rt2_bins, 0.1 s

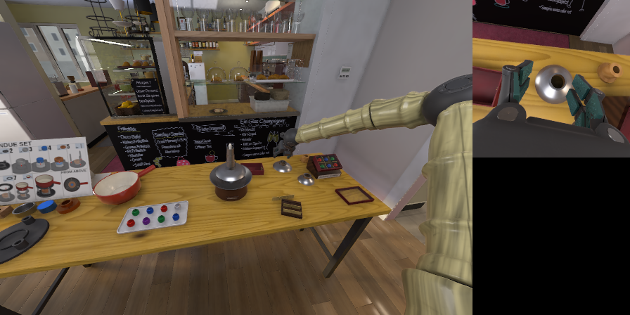R 926 -435 937, 60 -13 -79, -22 -98 -1, 73. Base. Camera 139 -16 1444, 83 -14 -53, -17 -99 0

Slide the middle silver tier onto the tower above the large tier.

0 137 121 123 128 130 126 88 128 128 128
